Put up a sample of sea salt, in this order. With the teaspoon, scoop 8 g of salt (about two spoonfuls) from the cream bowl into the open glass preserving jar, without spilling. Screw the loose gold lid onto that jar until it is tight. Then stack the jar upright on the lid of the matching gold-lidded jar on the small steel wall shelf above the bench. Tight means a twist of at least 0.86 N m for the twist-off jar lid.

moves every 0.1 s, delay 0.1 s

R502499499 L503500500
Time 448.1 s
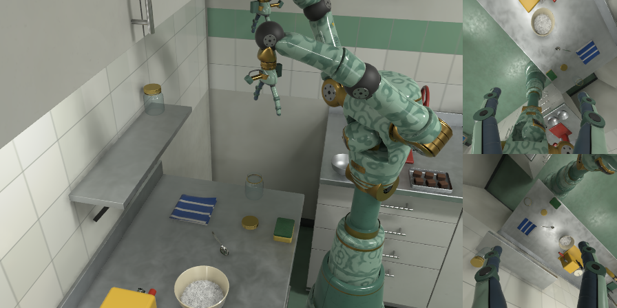C534 R523606570500600500553500415083t500451596i500549597e568595602 L524625493500600500447500585083t500550596i500451597e581610493

R502501499 L503502500e498504500
R502505500e499506499 L503506499e498508498
R502511500e499512499 L503511499e498514496
R502516499e498517499 L503517499e499519495
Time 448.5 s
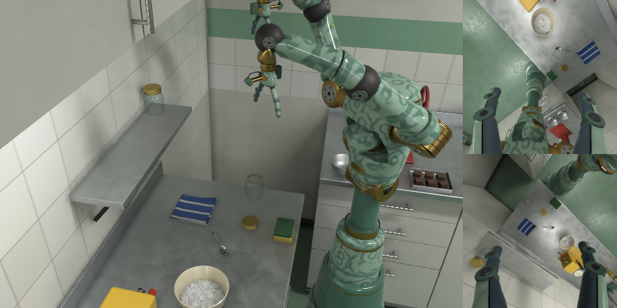C534 R523608570500600500553500415083t500450596i500549597e568596602 L523627493500600500447500585083t500550596i500451597e581611493

R502521499e498521500 L503523499e501520493
R502526499e499523502 L503527500e502520489
R502524500e499522501 L503524500e501521492
R502520500e499521499 L503520499e498522497
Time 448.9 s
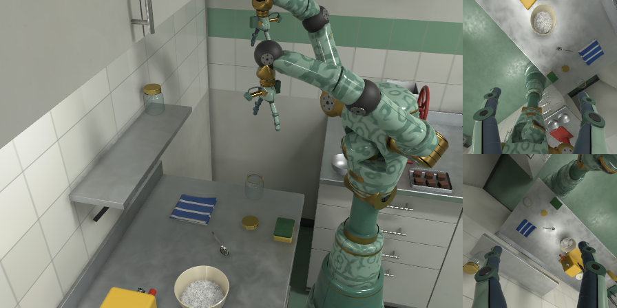C534 R523618570500600500553500415083t500450596i500549597e568604602 L523638492500600500447500585083t500550596i500451597e582619489

R502519500e499520499 L503519500e498523498
R502520499e498520499 L503520500e498522496
R502519499e498520499 L503520499e498522497
R502519499e498520499 L503520499e498522498
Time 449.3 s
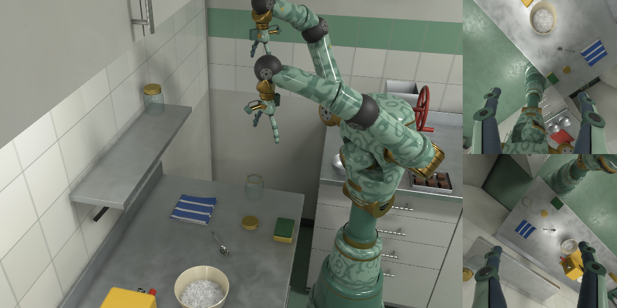C534 R523627570500600500553500415083t500450596i500549597e568613602 L523646492500600500447500585083t500550596i500451597e582627487

R502518499e499520498 L503519500e497523499
R503519500e499520499 L503519500e497523498
R503520500e499521500 L502520499e498523497
R502520500e498521499 L502520499e498522497
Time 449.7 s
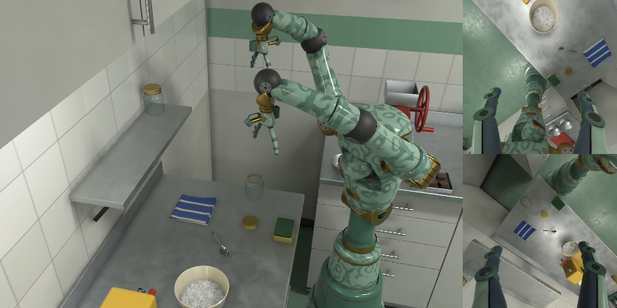C534 R523636570500600500553500415083t500450596i500549597e568622602 L524655492500600500447500585083t500550596i500451597e581637486

R502519500e498520498 L503520500e498522498
R502519500e498521498 L503520500e498523498
R502521499e498521499 L503521500e497524496
R502521499e499521499 L502521500e497524496
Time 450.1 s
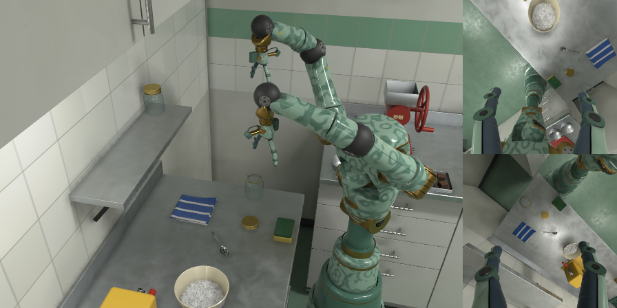C534 R523645570500600500553500415083t500450596i500549597e568631602 L524664492500600500447500585083t500550596i500451597e581646484

R502518500e499520498 L502518499e497523498
R503514500e498519496 L503514500e496522502
R503508500e498514496 L503509500e496518503
Re498507497 L503503500e497510502
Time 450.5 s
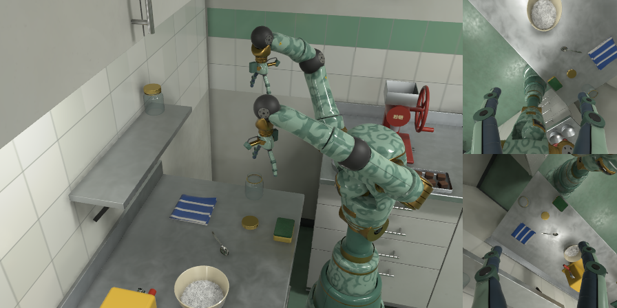C534 R523652570500600500553500415083t500450596i500549597e568639602 L524671492500600500447500585083t500550596i500451597e580655483

hold
R502500499
hold
hold
R501507501500493500500t500504500i500495500 L505507499501499501500t500495500i500507500
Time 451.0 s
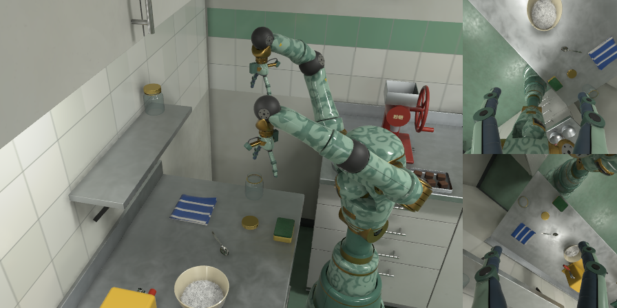C534 R523652570500600500553500415083t500450596i500549597e568641602 L524671493500600500447500585083t500550596i500451597e579657483

R500517502500484500500t500505500e491512515 L508515498502497503500t500488500i500512500
R498530504500471501500t500505500 L513528496504493505500t500488500i500511500
R496542506500460501500t500504500i500496500 L517539496505490507500t500490500i500511500
R496549507500453500500t500504500i500496500e485530528 L520546496506489507500t500493500i500511500
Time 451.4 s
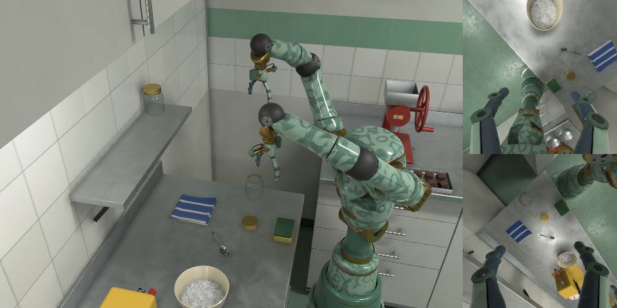C534 R522660571500600500572500430078t500455597i500544597e565646608 L526678492496600503443495582068t500539597i500461597e584658472

R495551507500451500500i500496500e492525522 L521549496507489507500t500495500i500511500
R495552508500450500500t500503500i500496500e492526520 L522550495507489508500t500495500i500511500
R496552508500449500500i500496500e491528519 L522550495506489508500t500495500i500509500
R495552508500449500500t500503500i500496500e487535519 L522550496506489508500t500493500i500505500
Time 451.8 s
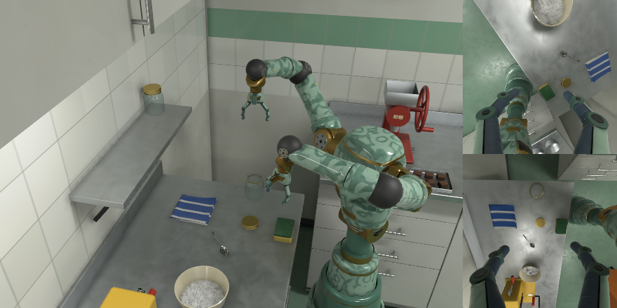C534 R519682574500600499600500495069t500460597i500539597e560658619 L534699490484598510431481570048t500532597i500473597e595664453

R494552507500449501500t500500499i500496500e486537516 L521550496507489508500t500492500i500504500
R495552507500449501500t500497500i500496500e488538514 L521550496507489508500t500492500
R495552508500450500500i500496500e491538512 L521550495506489508500t500493498i500516495
R495552508500450500500i500496500e495529508 L521550495506489508500t500498500i500501500
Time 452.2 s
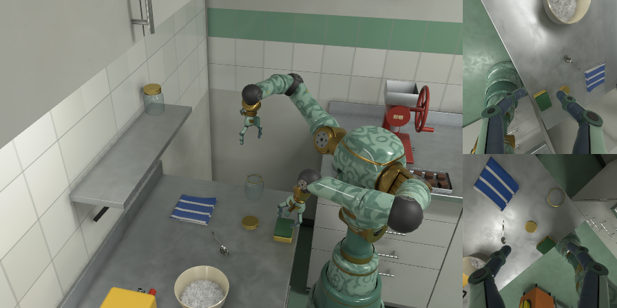C534 R516705578500600499576500565064t500461596i500535597e555674626 L542721489470594515424466555033t500523597i500479597e604673443

R495551506500449501500i500496500 L521549496507489508500i500498500
R493548500501449501500i500496500 L521549496507489508500
R489545491501450500500i500496500 L521549496507489509500
R483540480500451500500i500495500 L519546498506490511500
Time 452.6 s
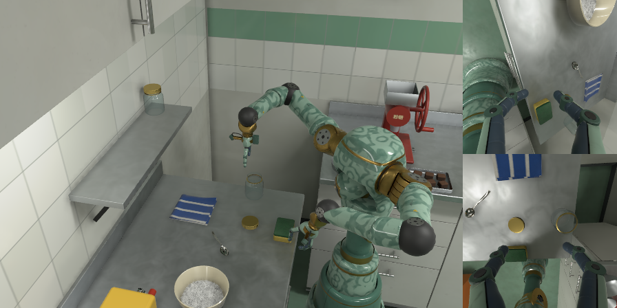C534 R513727579500600500511500599062t500458597i500530597e553684628 L551742487456588518421453538029t500521597i500481597e611685436

R481534473500455500500i500495500 L518541500506492513500
R486523477500468500500i500495500e475549481 L513528501504495511500
R493513485500481501500i500495500e487527487 L508515501502497508500
R496507490500487501500i500495500e492517491 L505509501501498506500
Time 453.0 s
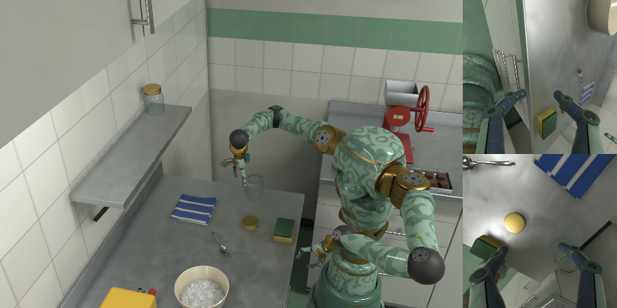C534 R506741570501600500451500587056t500458597i500525597e541705622 L557759487441578519426438524030t500521597i500480597e620704433

R496507491500488500500i500495500 L505508501501499506500
R495507491500488500500i500495500 L505508501501499505500e513518501
R495507491500488500500i500494500 L504508505503500505500e518530505
R495507491500489500500i500494500 L503508507503500506500e527543510
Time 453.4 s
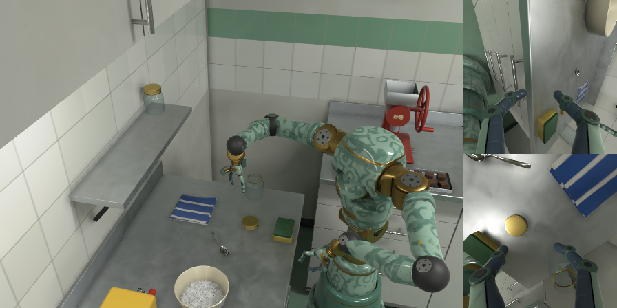C534 R503745565500600500435500576051t500458597i500520597e538711617 L559763488434573519431431522030t500521597i500480597e625711433

R496508491500489500500i500494500 L505509501501499506500e536546515
R496508491500488500500i500494500 L505509500501499505500e538545521
R495507491500488500500i500494500 L505509501502499505500e537544528
R494508491500488501500i500494500 L506510500501498505500e537539532
